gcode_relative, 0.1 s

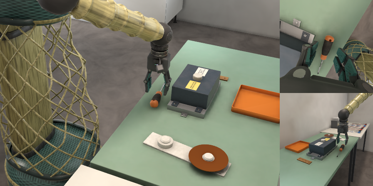R 654 -139 893, 0 0 -100, -99 -13 0, 60. Camera 1088 -1362 1701, -32 78 -54, 92 40 3

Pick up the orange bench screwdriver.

G4 P0
